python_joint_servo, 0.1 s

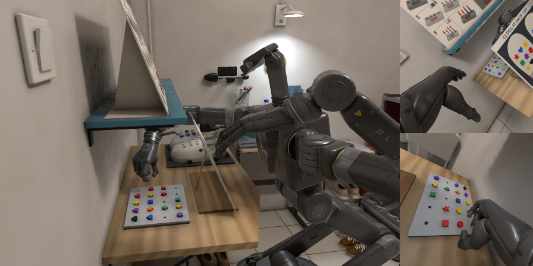R joints 100 39 -82 96 96 -53 -6, 563 -48 46, -2 13 -99, 48 87 11, 22, tips 16 21 107, 17 72 108, 7 43 74, -10 40 66, -22 39 59. L joints 96 104 -34 120 122 -76 -2, 354 363 279, 24 -14 -96, -83 48 -28, 96, tips 15 12 123, 21 -106 124, 4 -106 125, -13 -107 122, -28 -104 102. Torso joints 132. Base. Camera 569 913 514, -19 -94 -29, -98 20 -1
right.servo_j([1.753, 0.681, -1.437, 1.678, 1.676, -0.922, -0.097])
right.gripper.move(0.022)
right.move_thumb(0.016, 0.021, 0.107)
right.move_index(0.017, 0.072, 0.108)
right.move_middle(0.007, 0.043, 0.074)
right.move_ring(-0.010, 0.040, 0.066)
right.move_little(-0.022, 0.039, 0.059)
left.servo_j([1.680, 1.812, -0.598, 2.090, 2.132, -1.324, -0.030])
left.gripper.move(0.096)
left.move_thumb(0.015, 0.012, 0.123)
left.move_index(0.021, -0.106, 0.124)
left.move_middle(0.004, -0.106, 0.125)
left.move_ring(-0.013, -0.107, 0.122)
left.move_little(-0.028, -0.104, 0.102)
torso.move(0.132)
base.move(0.000, 0.000, 0.000)

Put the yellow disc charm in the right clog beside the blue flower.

right.servo_j([1.805, 0.542, -1.510, 1.648, 1.515, -0.937, 0.110])
right.move_thumb(0.017, 0.021, 0.107)
left.servo_j([1.680, 1.814, -0.602, 2.092, 2.132, -1.320, -0.031])
